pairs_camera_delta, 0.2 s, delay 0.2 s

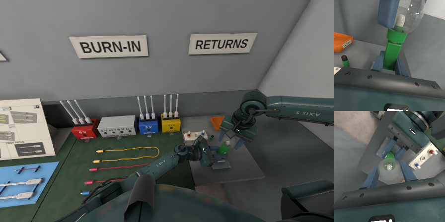R 261 132 498, 0 74 67, -82 -39 42, 55. L 264 195 556, 98 4 18, 11 67 -73, 27. Base. Camera 593, 0 -74 -67

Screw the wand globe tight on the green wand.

R: position x=+0 y=+0 z=+0 rotation rx=+0.0 ry=+24.5 rz=+22.5 grip=-4 | L: position x=+0 y=+0 z=+0 rotation rx=+0.1 ry=+0.0 rz=+0.0 grip=-5
